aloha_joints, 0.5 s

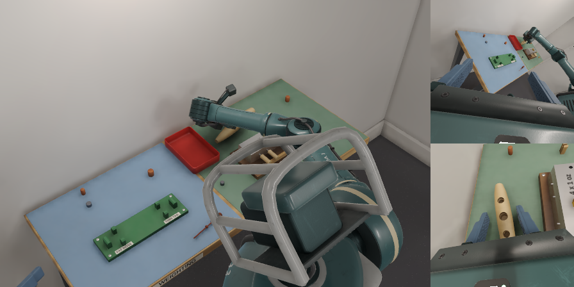R joints 82 28 -88 53 -142 96 104, 641 -400 51, 16 -75 -65, -98 -20 0, 54. L joints 9 54 40 109 -68 93 -6, 389 376 247, 54 -76 -38, -63 -65 41, 110. Torso joints 266. Base. Camera -238 386 1087, 56 -45 -70, -63 -78 0
[0.165, 0.943, 0.706, 1.907, -1.179, 1.622, -0.110, 1.00, 1.430, 0.485, -1.544, 0.930, -2.487, 1.684, 1.808, 0.49, 0.266, 0.000, 0.000, 0.000]

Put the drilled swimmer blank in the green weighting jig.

[0.165, 0.942, 0.706, 1.907, -1.179, 1.622, -0.110, 1.00, 1.384, 0.475, -1.559, 0.857, -2.495, 1.601, 1.812, 0.49, 0.266, 0.000, 0.000, 0.000]
